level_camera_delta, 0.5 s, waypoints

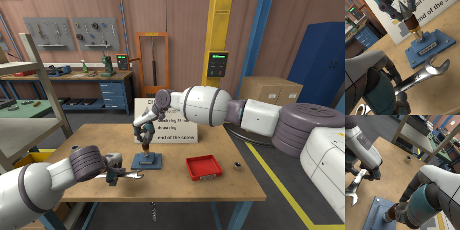R -141 434 557, -1 100 0, -98 -1 19, 7, tips 22 39 153, 23 76 155, 9 56 79. L -255 542 420, -6 100 2, 6 2 -100, 7, tips 25 -39 133, 27 -77 135, 9 -55 79. Base. Camera 594, 0 47 88, 100 0 0

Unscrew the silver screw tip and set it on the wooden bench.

R501500500500398500493t501503499i501497499m500499505 L500499500500500500493t501491497i501510496m500500500 B500500500
